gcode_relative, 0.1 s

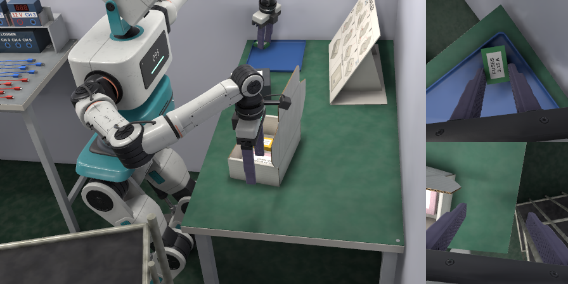R 506 -273 190, 0 0 -100, 3 -100 0, 100. L 313 664 25, -17 15 -97, 43 90 6, 37. Base. Camera 814 -1303 1118, -30 73 -61, 95 28 -12

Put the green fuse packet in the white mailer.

T2 G91 G1 X0.3 Y-1.3 Z24.0 A0.0 B0.0 C-0.3 S33.5
